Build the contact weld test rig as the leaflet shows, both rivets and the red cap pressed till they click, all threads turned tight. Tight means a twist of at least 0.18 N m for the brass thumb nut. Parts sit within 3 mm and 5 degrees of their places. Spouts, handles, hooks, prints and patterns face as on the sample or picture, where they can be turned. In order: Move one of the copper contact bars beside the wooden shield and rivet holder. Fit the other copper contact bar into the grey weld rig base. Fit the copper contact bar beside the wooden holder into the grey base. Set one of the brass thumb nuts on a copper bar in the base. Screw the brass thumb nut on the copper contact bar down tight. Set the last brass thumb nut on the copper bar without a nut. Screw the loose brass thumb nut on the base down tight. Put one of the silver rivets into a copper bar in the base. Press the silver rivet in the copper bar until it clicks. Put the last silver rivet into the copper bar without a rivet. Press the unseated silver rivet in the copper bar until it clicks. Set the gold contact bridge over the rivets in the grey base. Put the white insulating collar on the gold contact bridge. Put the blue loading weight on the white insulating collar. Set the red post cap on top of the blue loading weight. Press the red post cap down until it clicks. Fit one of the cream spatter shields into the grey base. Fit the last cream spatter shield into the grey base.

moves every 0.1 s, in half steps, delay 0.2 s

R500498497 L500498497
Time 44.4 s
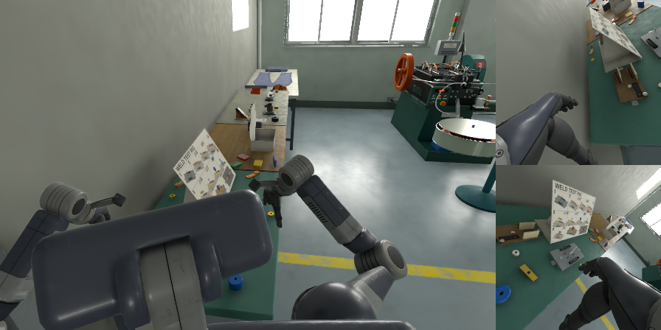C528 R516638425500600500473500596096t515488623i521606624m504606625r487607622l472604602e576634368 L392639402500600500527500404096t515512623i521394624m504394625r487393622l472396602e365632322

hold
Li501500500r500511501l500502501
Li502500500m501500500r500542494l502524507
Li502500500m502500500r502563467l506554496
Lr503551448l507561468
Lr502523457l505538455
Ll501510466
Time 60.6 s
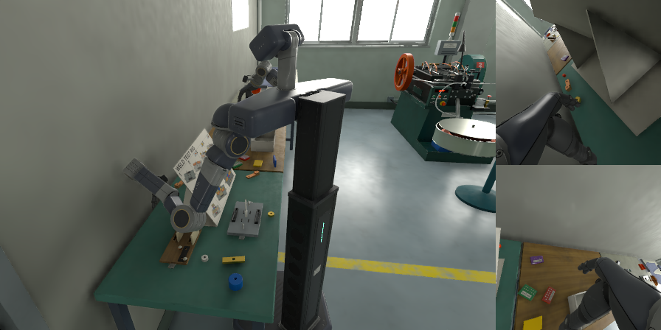C528 R496610627500600500432500573096t515488623i523606624m506606625r490540566l479539560e576606605 L398678505493600501474500403091t515507625i524400625m506400625r490460567l479461559e447649433

L501498499
hold
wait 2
Le491488486
Le480466463
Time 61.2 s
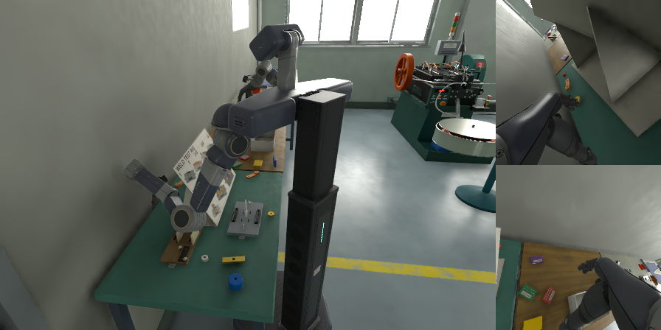C528 R496610627500600500432500573096t515488623i523606624m506606625r490540566l479539560e576606605 L397679506494600502475500403091t515507625i524400625m506400625r490460567l479461559e447649433

Le470448448
Le465438447
Le464432454
Le464426459
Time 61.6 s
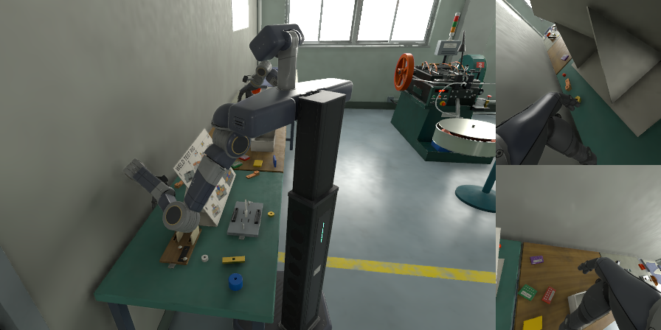C528 R496611627500600500432500573096t515488623i523606624m506606625r490540566l479539560e576606605 L397679506493600501475500403091t515507625i524400625m506400625r490460567l479461559e443643427

Le463422467
Le463420475
Le464420485
Le466418492
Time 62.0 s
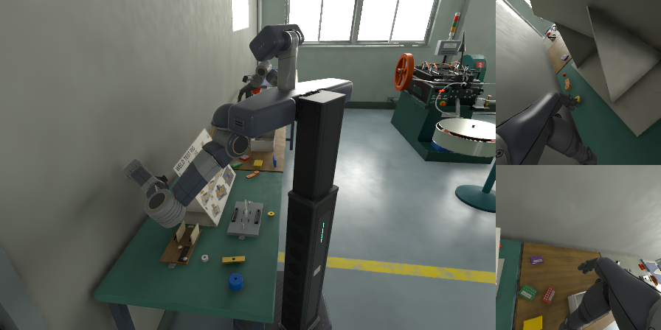C528 R496611627500600500432500573096t515488623i523606624m506606625r490540566l479539560e576607605 L397679506494600501475500403092t515507625i524400625m506400625r490460567l479461559e435627417

Le466416500
Le469416506
Le472424515
Le475430520
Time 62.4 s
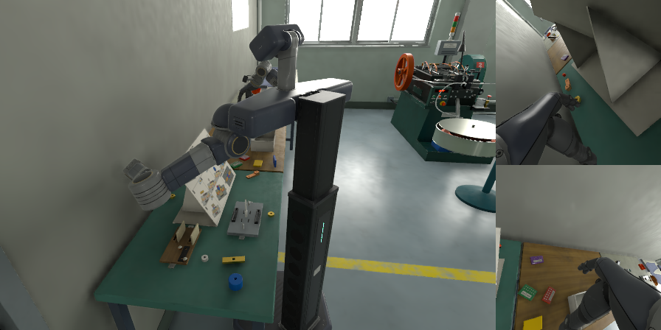C528 R496610627500600500432500573096t515488623i523606624m506606625r490540566l479539560e576607605 L397679506493600501475500403092t515507625i524400625m506400625r490460567l479461559e427608415

Le476432524
Le479440530
Le486458523
hold
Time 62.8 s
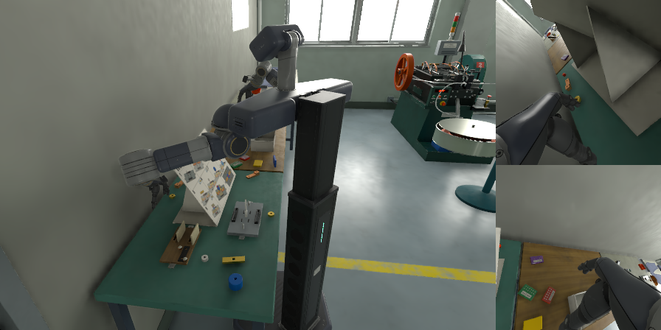C528 R496611627500600500432500573096t515488623i523606624m506606625r490540566l479539560e576607605 L397679505493600501475500403092t515507625i524400625m506400625r490460567l479461559e422592419

hold
hold
L503500500
L504502510
L506508523501502501500
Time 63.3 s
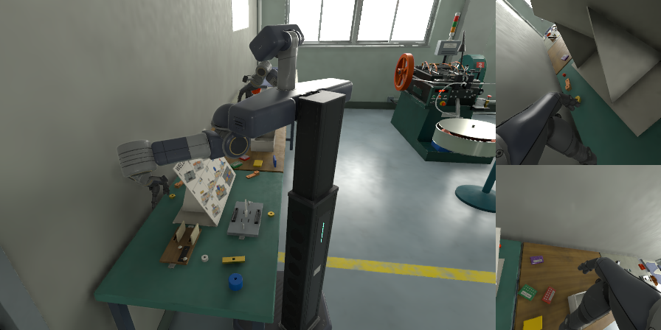C528 R496610627500600500432500573096t515488623i523606624m506606625r490540566l479539560e576607605 L397679506493600502475500403091t515507625i524400625m506400625r490460567l479461559e420586422

L509520542501504501500
L514530561500504503500
L515532579500504503500e466516575
L515528593
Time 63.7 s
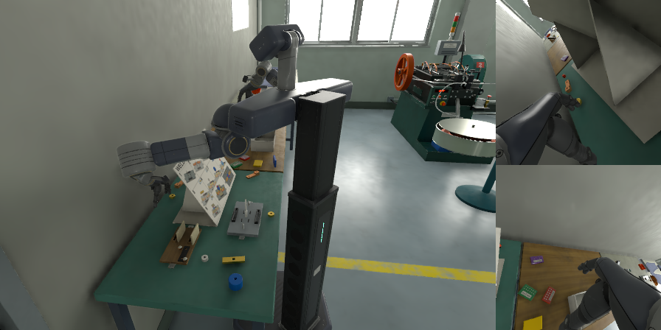C528 R496610627500600500432500573096t515488623i523606624m506606625r490540566l479539560e576607605 L398681511493600502473500404092t515507625i524400625m506400625r490460567l479461559e418589425

L515520602501502504500
L515512602
L515504602501500504500e484502602
L514494603501500504500e491504598
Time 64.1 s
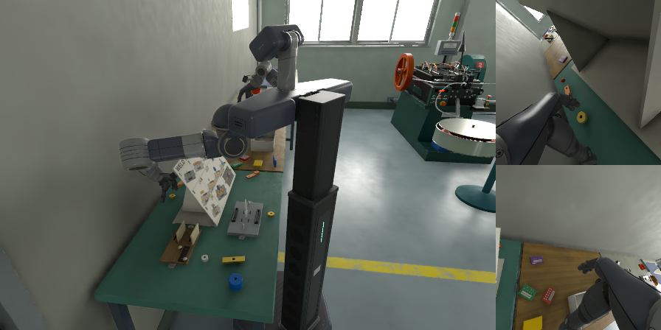C528 R496610627500600500432500573096t515488623i523606624m506606625r490540566l479539560e576607605 L401687531491600502471500404092t515507625i524400625m506400625r490460567l479461559e411593443

L511486600501502504500e498512588
L510484596503502503500
L507484582503504503500
L505488564501504504500
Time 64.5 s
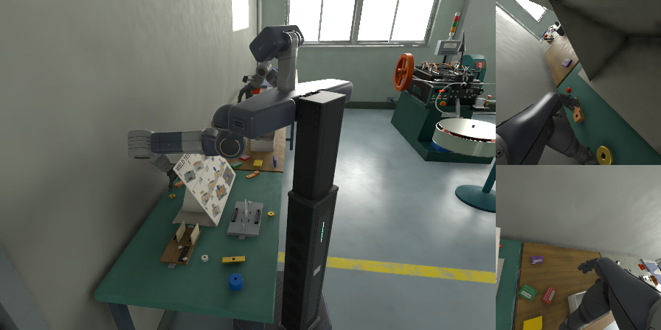C528 R496611627500600500432500573096t515488623i523606624m506606625r490540566l479539560e576607605 L404687553489599503470499405091t515507625i524400625m506400625r490460567l479461559e409594464

L502498541503504503500
L502510521501504501500
L502512507
L500506500
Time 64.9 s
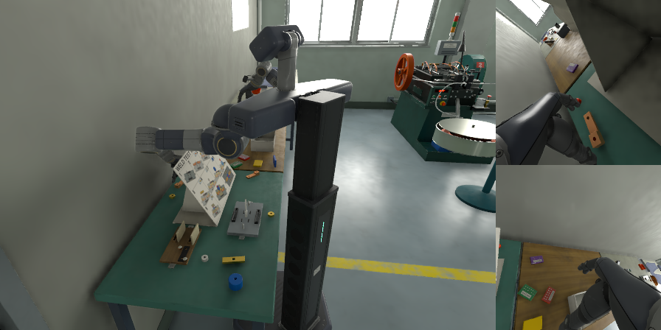C528 R496610627500600500432500573096t515488623i523606624m506606625r490540566l479539560e576607605 L404685569487599504467500405091t515507625i524400625m506400625r490460567l479461559e411596476

hold
hold
hold
L500508494
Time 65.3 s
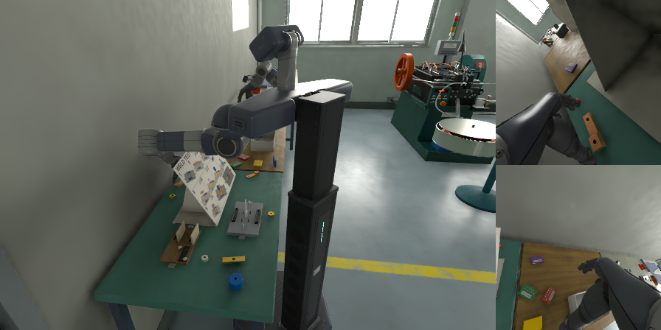C528 R496610627500600500432500573096t515488623i523606624m506606625r490540566l479539560e576607605 L404687570487599504467500406091t515507625i524400625m506400625r490460567l479461559e411598477

L503516491
L501522493
L501524496e504518510
L501524499
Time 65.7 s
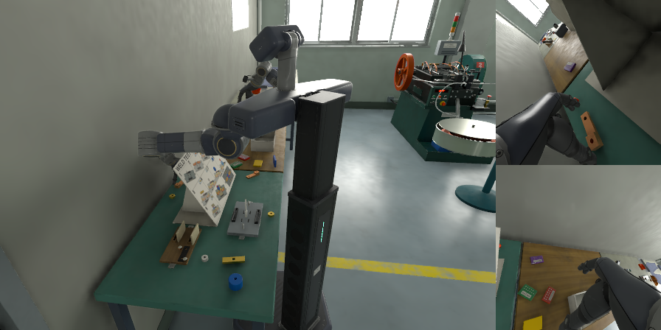C528 R496610627500600500432500573096t515488623i523606624m506606625r490540566l479539560e576607605 L405690569487599504467500406091t515507625i524400625m506400625r490460567l479461559e411600476

L501524499
L501520499
L501512499
L500508497
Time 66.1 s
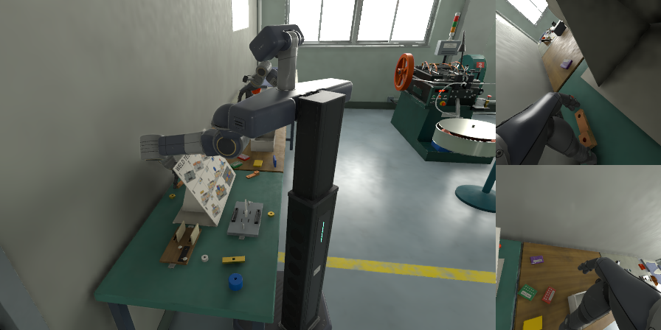C528 R496611627500600500432500573096t515488623i523606624m506606625r490540566l479539560e576607605 L404695569487599504467500406091t515507625i524400625m506400625r490460567l479461559e412604477

L500506497
L501504499
Li499500500
hold
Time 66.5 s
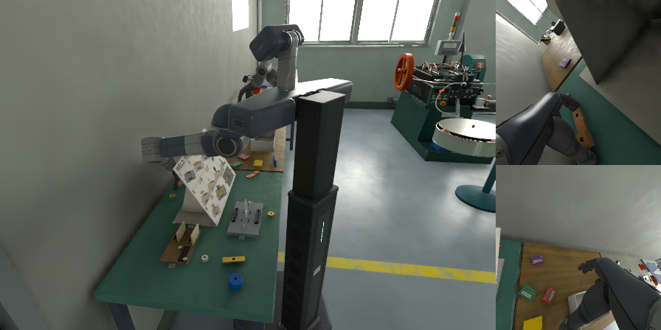C528 R496610627500600500432500573096t515488623i523606624m506606625r490540566l479539560e576607605 L404697569487599505467500406092t515507625i524400625m506400625r490460567l479461559e412606478

hold
L500502500t500496500i500506500m500505500
hold
L499502499m500505500
Lt500497500i500507501m500505500
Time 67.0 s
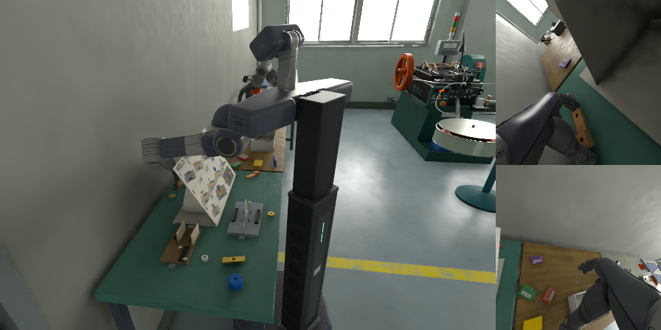C528 R496610627500600500432500573096t515488623i523606624m506606625r490540566l479539560e576607605 L404697569487599505466501406090t515506625i524401625m506401625r490460567l479461559e413607478

Lt500496500i500508501m500505500
Lm500505500
Lt500497499m500501500
Lt499502500i500506500
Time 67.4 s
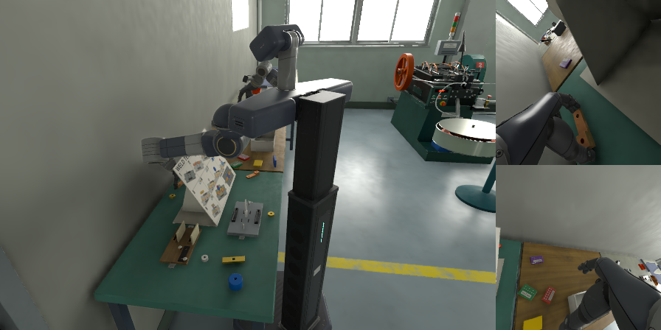C528 R496610627500600500432500573096t515488623i523606624m506606625r490540566l479539560e576607605 L404697569487599505467501406080t515501625i524404625m506408625r490460567l479461559e413607478

hold
L499504496499500501500i500507500
Li500507501
Lt500501500i500508501m500499500
L500504494
L500504494i500506500
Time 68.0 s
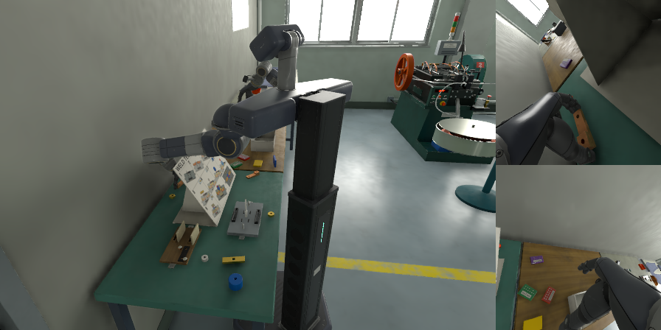C528 R496610627500600500432500573096t515488623i523606624m506606625r490540566l479539560e576607605 L404697570487599506467501406079t515503625i524409625m506408625r490460567l479461559e413607478

L500498494t500499500i500501500m500501500
L500492494t501491501i500505500m500505500r500499498l500500499
L500480494t501482501i499508500m500509499r500500497l500500497
L501468493t501477501i499512500m500510499r500500497
L501464482r500500497l501500497e493464485
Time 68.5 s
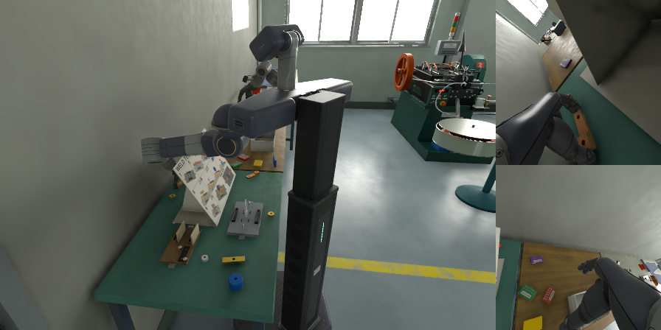C528 R496611627500600500432500573096t515488623i523606624m506606625r490540566l479539560e576607605 L404697569487599505467500406078t515503625i524411625m506409625r490460566l479461559e412606477

L502464466t500478500i499515500m500510499r500500497
L499468449r500500497l501499498
L498474436r500500497l500499498
L493478424t501478500r500500497l500500498
